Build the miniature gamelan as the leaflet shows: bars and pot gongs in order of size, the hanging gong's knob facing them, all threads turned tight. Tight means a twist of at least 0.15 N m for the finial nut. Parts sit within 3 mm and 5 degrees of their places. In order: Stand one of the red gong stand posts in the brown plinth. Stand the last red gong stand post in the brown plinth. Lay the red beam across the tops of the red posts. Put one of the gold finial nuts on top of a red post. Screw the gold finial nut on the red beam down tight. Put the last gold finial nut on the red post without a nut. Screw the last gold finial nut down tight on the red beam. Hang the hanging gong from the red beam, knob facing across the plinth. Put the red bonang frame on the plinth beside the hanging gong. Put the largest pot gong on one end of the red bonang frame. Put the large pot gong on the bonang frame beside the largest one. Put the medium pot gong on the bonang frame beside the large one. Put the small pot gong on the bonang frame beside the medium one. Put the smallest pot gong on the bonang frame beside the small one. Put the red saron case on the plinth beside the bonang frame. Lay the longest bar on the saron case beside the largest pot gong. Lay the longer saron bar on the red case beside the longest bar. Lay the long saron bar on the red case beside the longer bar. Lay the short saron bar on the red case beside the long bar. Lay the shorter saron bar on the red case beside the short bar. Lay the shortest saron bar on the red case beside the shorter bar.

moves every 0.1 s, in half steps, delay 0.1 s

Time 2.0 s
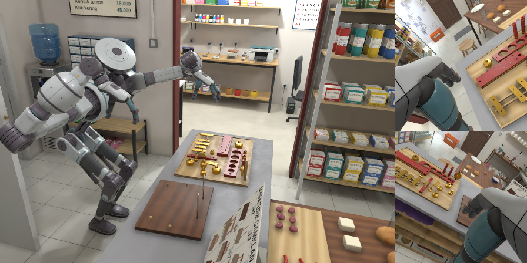C524 R422620552500600500596501472119t521486652i530630654m506630655e313637529 L519630665500600500404500529119t522514652i530370654m506370654e492612783

hold
R500498500 L500496500
R500490500e503494499 L500488500e502510494
R497480501e503486499 L498480499e504514489
R497472501e503478499 L497474501e502506488
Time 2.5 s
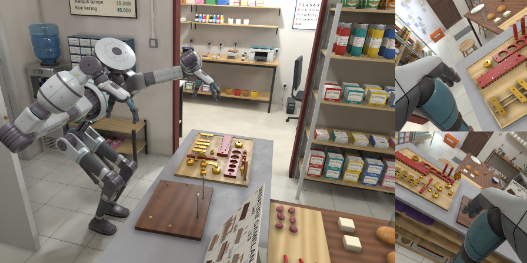C524 R422619552500600500596500472119t521486652i530630654m506630655e313636528 L519628665500600500404500529119t522514652i530370654m506370654e492613782

R500464500e503470499 L500464500e502494488
R500458500e505464498 L500456500e502490484
R500458500e505466498 L498458499e501488485
R500464500e502470501 L500466500e499484491
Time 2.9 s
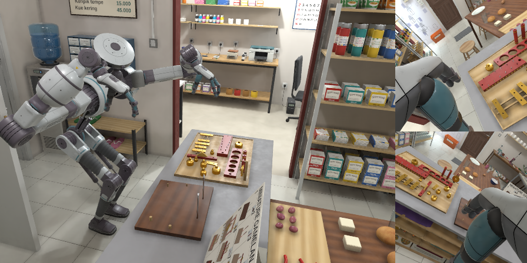C524 R422610552500600500596500472119t521486652i530630654m506630655e314630528 L518620665500600500404500529119t522514652i530370654m506370654e493612779

R500464500e497466501 L500466500e498480493
R500460500e497460501 L500458500501500498500e497474492
R500456500e497456501 L500454500e497470492
R500454500499500497500e497456501 L498456499e497468492
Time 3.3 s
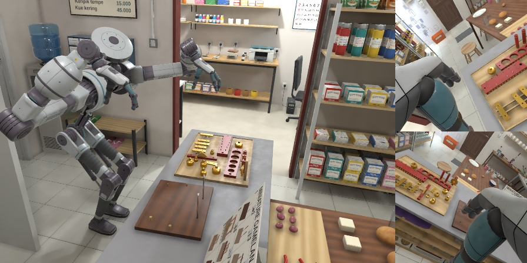C524 R422602552500600500596501472119t521486652i530630654m506630655e315621528 L518611665500600500404500529119t522514652i530370654m506370654e492608777

R500454500e497454501 L500454500e497468492
R500452500e500454500 L500454500e497468492
R500456500e500456500 L500458500e496468494
R499458502e497456501 L500458500e496468494
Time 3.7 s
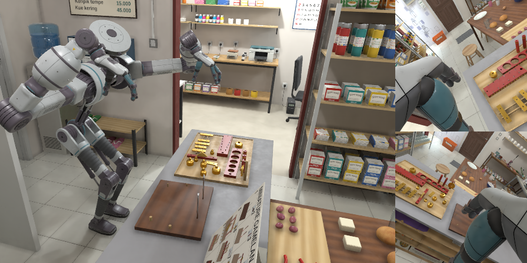C524 R422592552501600500596499472119t521486652i530630654m506630655e314611528 L518601665500600500404500529119t522514652i530370654m506370654e492600776

R499456502e497454501 L500454500e496464494
R500454500e500452500 L500452500e496464494
R500458500e497458501 L500460500e495468496
R500456500e497454501 L498454499e495466496
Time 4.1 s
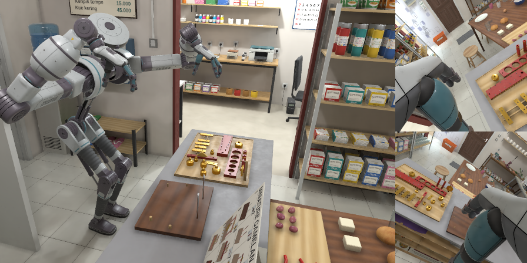C524 R422582553501600500596499472119t521486652i530630654m506630655e314602528 L518591665500600500404500529119t522514652i530370654m506370654e491593774

R500456500e496454500 L500454500e493466495
R498456499e495454502 L500454500e493464497
R497454501e492452503 L500456500e492462499
R499456502e492450503 L498456499499500497500e490462498
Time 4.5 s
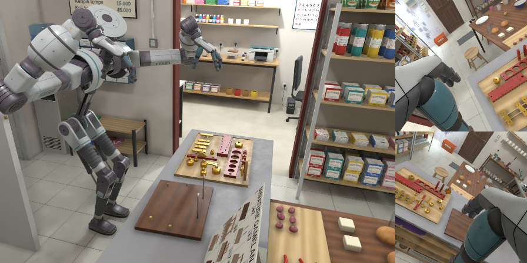C524 R422572552501600500596499472119t521486652i530630654m506630655e313591529 L518581665501600500404500529119t522514652i530370654m506370654e490585773

R500456500e490450503 L497456501e490462498
R500456500e490452503 L499458502e488462498
R499458502e488450504 L500458500e487462495
R499454502e485446505 L498454499e485460494
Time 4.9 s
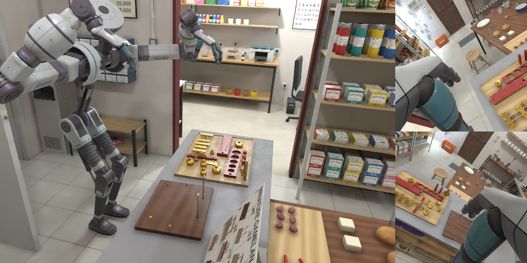C524 R422562553501600500596499472119t521486652i530630654m506630655e311577529 L518571665501600500404502529119t522514652i530370654m506370654e487575773

R500456500e483444504 L498456499e483460494
R500458500e481444506 L500462500e482464495
R501464498e481446506 L502466501500500500500e481470495
R503476499e478450507 L502478501501500503500e478476496
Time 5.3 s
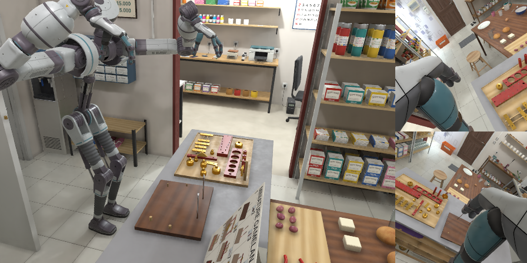C524 R421554553500600500596500472119t521486652i530630654m506630655e308567530 L518562665501600500404501529119t522514652i530370654m506370654e484568772

R504482500500500500500e478456507 L504488500e478484496
R504494500e488472504 L503498497e488500493
R504504500 L503512497e497516490
R503504499500500500500 L503506499500500500500
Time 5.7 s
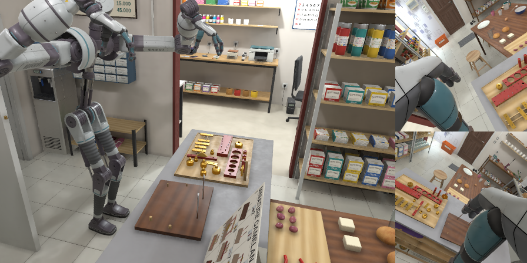C524 R422551553499600500596501472119t521486652i530630654m506630655e304557531 L518561665500600500404500529119t522514652i530370654m506370654e480565771

R501496498 L502492501500500500500
hold
hold
hold
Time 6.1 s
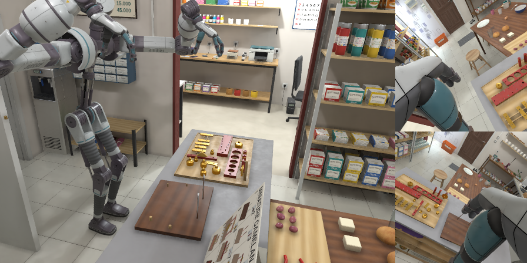C524 R423552552499600500596501472119t521486652i530630654m506630655e304558531 L519562665499600500404499529119t522514652i530370654m506370654e480567770

B500498500
B501496500
B503494500
B504492500
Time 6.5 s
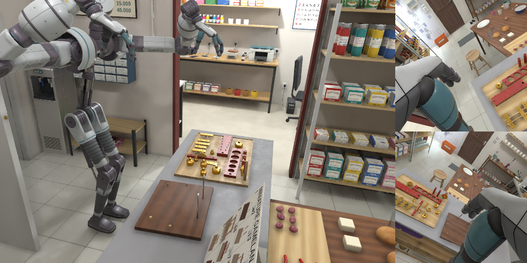C524 R422551552499600500596500472119t521486652i530630654m506630655e304558531 L519561665499600500404499529119t522514652i530370654m506370654e480567769

B504489500
B505486500
B506484500
B506482500
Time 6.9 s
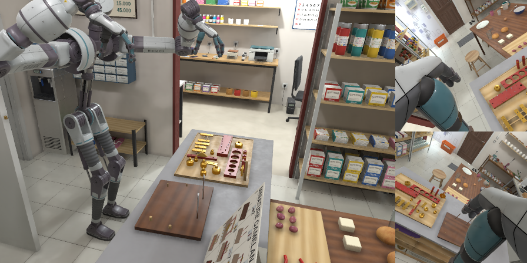C524 R423551545500600500596500472119t521486652i530630654m506630655e305558524 L519561658500600500404500529119t522514652i530370654m506370654e481567762

B507480500
B508478500
B509476500
B510474501
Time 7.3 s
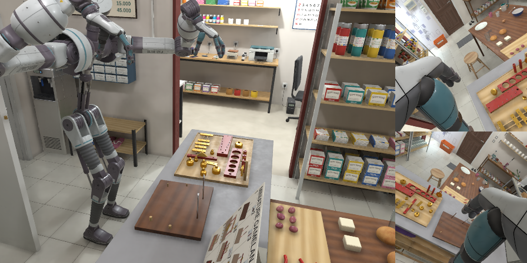C524 R423551536500600500596500472119t521486652i530630654m506630655e305558517 L520561649500600500404500529119t522514652i530370654m506370654e481567755

B511473501
B511471500
B511469500
B512467500
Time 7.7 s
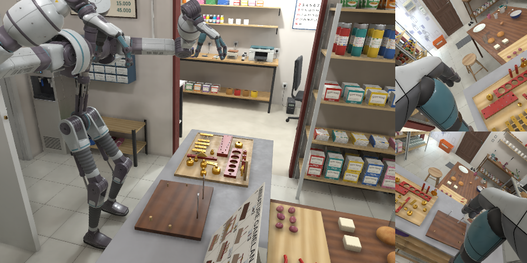C524 R425551524499600500596500472119t521486652i530630654m506630655e307558504 L521561636500600500404499529119t522514652i530370654m506370654e482567743

B513466500
B513465500
B513464500
B514463501
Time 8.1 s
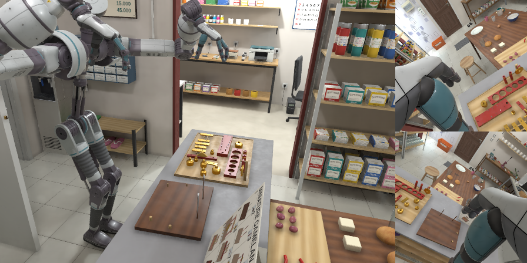C524 R426551505500600500596500472119t521486652i530630654m506630655e308558484 L522561618500600500404499529119t522514652i530370654m506370654e483567723

B514462501
B515461500
B515460500
B515460500
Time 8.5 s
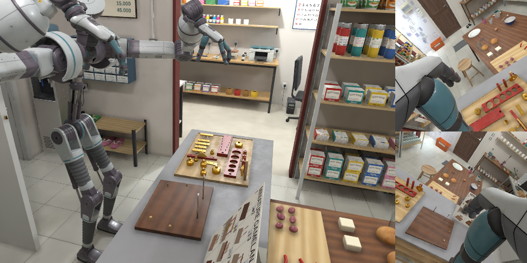C524 R427551490500600500596500472119t521486652i530630654m506630655e309558471 L523561603500600500404500529119t522514652i530370654m506370654e484567710

B515460500
B515460500
B515459501
B515459501
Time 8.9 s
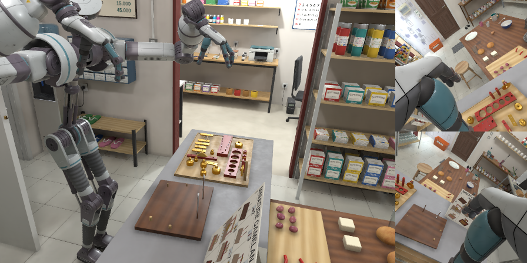C524 R429551471500600500596500472119t521486652i530630654m506630655e311558452 L525561584500600500404500529119t522514652i530370654m506370654e485567691

B515460500
B514461500
B514461500
B514461500
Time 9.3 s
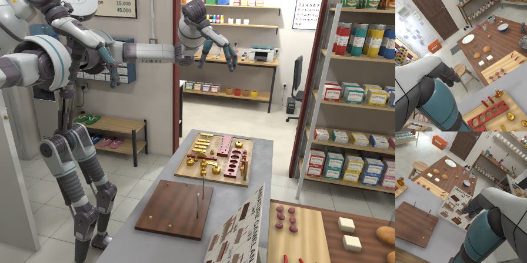C524 R430552453500600500596500472119t521486652i530630654m506630655e312558434 L526561566500600500404499529119t522514652i530370654m506370654e486567673

B514462500
B514464501
B514465501
B513466500
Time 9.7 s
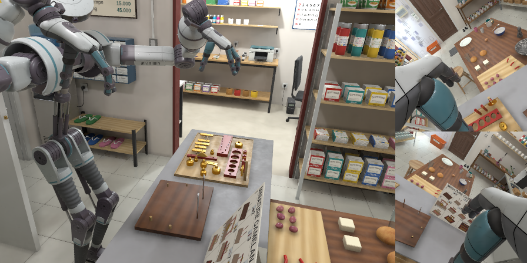C524 R431551435500600500596500472119t521486652i530630654m506630655e313558416 L527561549500600500404500529119t522514652i530370654m506370654e488567656

B512467500
B511468500
B511470500
B511472500
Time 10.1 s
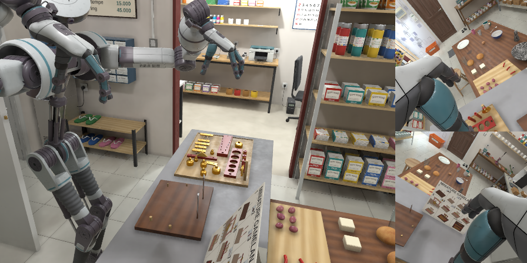C524 R433551421500600500596500472119t521486652i530630654m506630655e315558401 L528561534500600500404499529119t522514652i530370654m506370654e489567640

B510473500
B509475500
B508478500
B508480500
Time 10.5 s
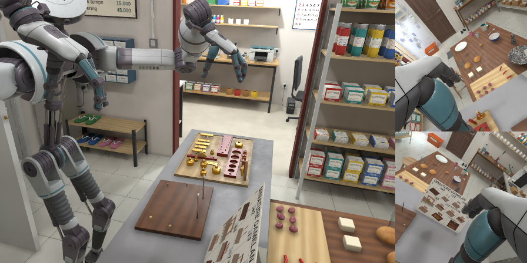C524 R434552408500600500596501472119t521486652i530630654m506630655e316558388 L529561522500600500404499529119t522514652i530370654m506370654e490567628

B507481500
B506483501
B505486501
B504489500
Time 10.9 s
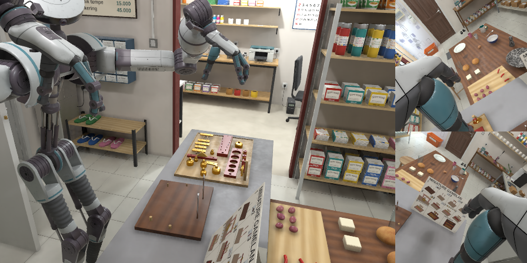C524 R434552399500600500596500473119t521486652i530630654m506630655e317558378 L530561513500600500404499528119t522514652i530370654m506370654e490567618

B504491500
B503493500
B502495500
hold
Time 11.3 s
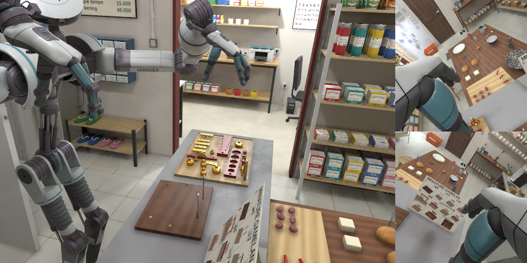C524 R435551396500600500596500472119t521486652i530630654m506630655e317558375 L530561510500600500404500529119t522514652i530370654m506370654e491567615

hold
hold
hold
hold
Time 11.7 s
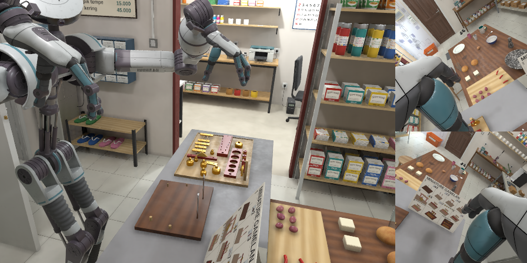C524 R435551396500600500596500472119t521486652i530630654m506630655e317558374 L530561510500600500404500529119t522514652i530370654m506370654e491567614

Li501500500m501500500
Li503500500m502500500
Li503500500m503500500
hold
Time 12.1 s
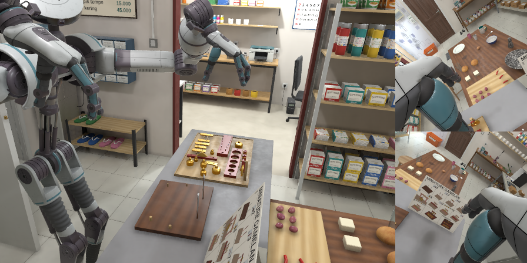C524 R435551396500600500596500472119t521486652i530630654m506630655e317558374 L530561510500600500404499529119t522514652i532371654m508370654e491567614

hold
hold
Li501500500
Li501503501m500501500
R507510503501496498500 L506508507t500496501i500507501m500504500e497494514
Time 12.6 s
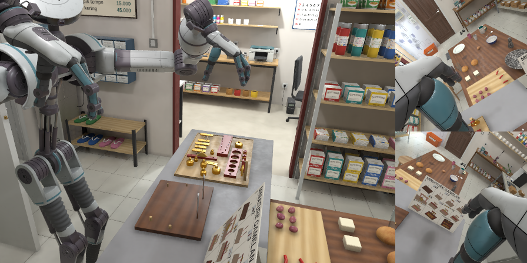C524 R435551396500600500596500472119t521486652i530630654m506630655e317558374 L530561510500600500404500529119t522514652i534371654m509370654e491567614

R516524508499492497500 L513520516t500493501i500510501m500508500e493486534
R525548514498486495500 L522540528t500490501i500510500m500510500e492500544
R532568517497478490500 L528560534t500490500i500510499m500511500e489526545
R536586518499474487500 L533578536t500490500i500510500m500510500e487544546
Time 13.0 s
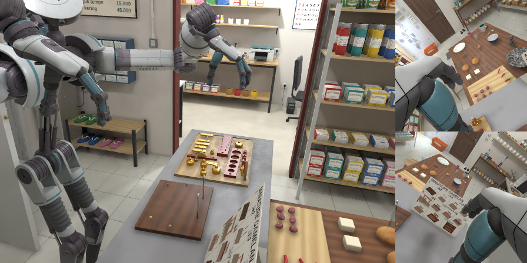C524 R439559398503600499598497480119t521486652i530630654m506630655e317561374 L533567514500600501404499529103t522505653i534383655m509379654e490566620

R539594517499470485500 L535584537t500490500i500510500m500511500
R539602517501468485500 L534592539t500489500i500510500m500511500
R538600519501468485500 L534592541t500489500i500511500m500511500
R538600519501468485500 L533592543t500489500i500511500m500511500
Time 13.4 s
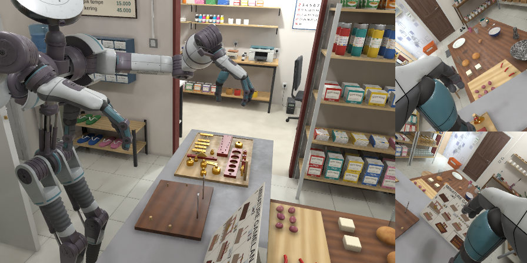C524 R447580402513599500599487503119t521486652i530630654m506630654e317580375 L541586522499600501404499529077t522492653i533396655m509393654e486576630

R539602517501468485500e493576519 L533594543t500489500i500511500m500511500
R539602517504470484500e495570519 L536594541t500490500i500511500m500511500e474554535
R539602517504470484500 L536594540t500491500i500511500m500511500e475552533
R539604515506468485500 L534598539t500491500i500505500m500511500e475546533
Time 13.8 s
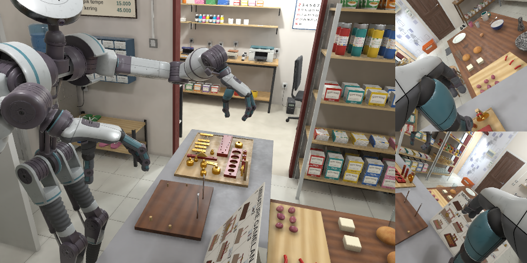C524 R456602406523597506594476526119t521486652i530630654m506630654e316596379 L549606531499600500404499529050t522479653i533410655m509407654e481587638

R541600516506468485500 L534592541t500491500i500505500m500505500e475536533
R541602516507468488500 L534592541t500496500i500501500m500501500e475534531
R539604515507468488500e540586530 L534596541t500495499i500506499m500504499e477534527
R540602513508470486500 L536594541t499500500i500501500m500502500e476532523
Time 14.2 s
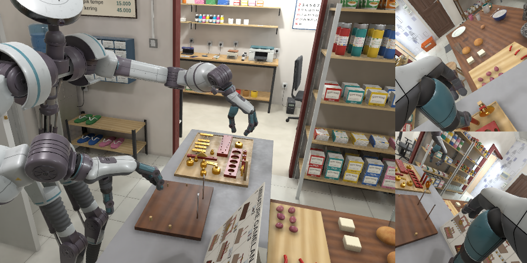C524 R465624410530594517582466546119t521486652i530630654m506630654e320609383 L556627540499600501404499528035t522470653i533416655m509414655e476595645

R539600515509470488500 L534592539t500501500m501500500e478532519
R537598514508470490500 L530590535t500493499i500502499m500502499e479530516
R534590513508472490500 L525582531t500499500i500499500m500501500e482528513
R526572510507478492500 L519564522t500497500i500501500e486522508
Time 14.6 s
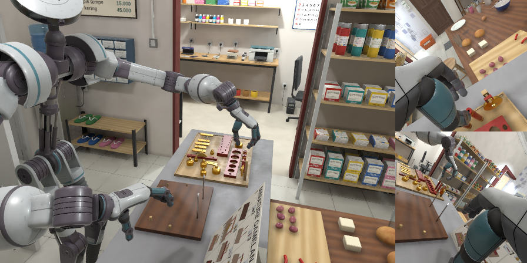C524 R474648414533589531564454562119t521486652i530630654m506630654e334633394 L564648548499600500404499528027t522466652i533419654m509418654e471603649

R517556506504486495500 L510552512t500502501i500497501m500499501e490518505
R508532501501492498500 L504528506i500499500
L499510502i500499500
hold
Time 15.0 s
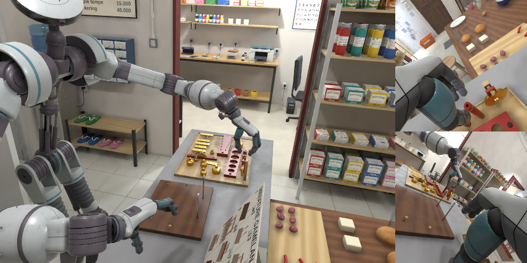C524 R476656415533587536558452565119t521486652i530630654m506630654e339638397 L565655550499600500404499528030t521467653i534417654m509417655e470606649

hold
R500502500
hold
hold
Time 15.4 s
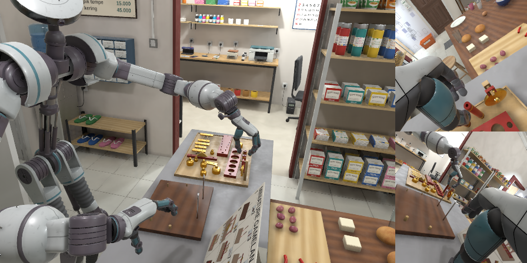C524 R476656415532588535559452565119t521486652i530630654m506630654e339637397 L565656550500600500404500528031t521468653i534417654m509417655e470606649

L501514498498500499500
L501534496
L501550496
L503552499
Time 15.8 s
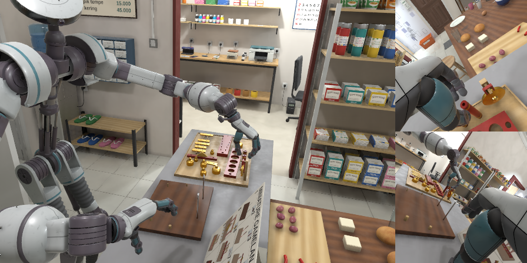C524 R476656415532588535559452565119t521486652i530630654m506630654e339637397 L565660549500600499404500528031t521468653i534417654m509417655e469607649

L502546501
L500538500
L498528499
L498522499
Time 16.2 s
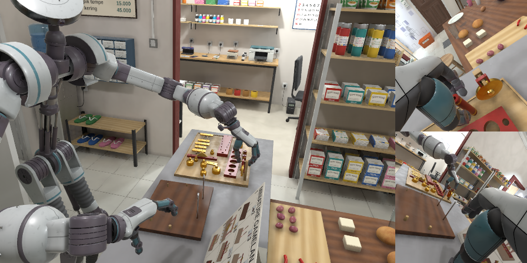C524 R476656415532588535559452565119t521486652i530630654m506630654e339637397 L566670549500600499404500528031t521468653i534417654m509417655e468612647

L500514500
hold
L500500500
hold
Lt500498500m500501500
Lt500495500i500503500m500504500
